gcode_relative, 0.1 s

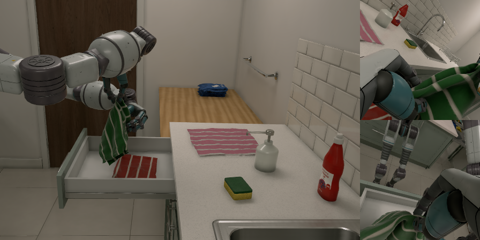R 695 -81 1126, 8 -4 -100, -88 47 -9, 0, tips 22 49 151, 29 69 154, 6 69 153. L 735 -49 998, -54 -79 -29, -82 57 -1, 2, tips 22 -49 151, 30 -70 153, 6 -72 153. Base. Camera 635 -1399 1503, 22 92 -33, 97 -22 5

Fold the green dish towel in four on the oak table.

T1 G91 G1 X0.0 Y0.0 Z0.0 A0.6 B0.3 C-2.0 S0.4
T2 G91 G1 X3.2 Y1.4 Z2.3 A1.6 B-1.5 C-1.5 S0.0
